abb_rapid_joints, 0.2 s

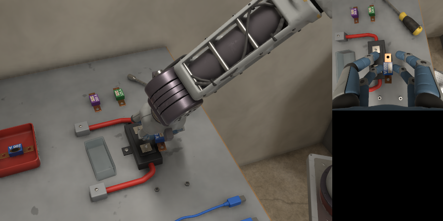R joints -16 15 121 -45 47 -159, 795 1 81, 24 -47 -85, -89 -46 0, 36, tips 18 -26 147, 18 26 147, -18 18 148, -18 -18 148. Torso joints 307. Base. Camera 643 572 715, 16 -69 -70, -97 -23 0
MoveAbsJ [-15.6,14.9,121.0,-44.9,46.8,-159.4], vmax, fine, tool0;
g_MoveTo 36.0;
Set_thumb [18.2,-26.1,146.8];
Set_index [18.4,25.8,146.5];
Set_middle [-18.4,18.4,148.3];
Set_ring [-18.4,-17.6,148.5];
Set_torso [306.6];
Set_base [0.0,0.0,0.0];

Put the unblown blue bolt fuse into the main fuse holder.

MoveAbsJ [-15.8,16.6,118.4,-45.6,44.8,-162.8], vmax, fine, tool0;
g_MoveTo 35.9;
Set_index [18.4,25.8,146.6];
Set_middle [-18.4,11.1,146.1];
Set_ring [-18.4,-10.6,146.7];
Set_base [0.0,0.2,0.0];
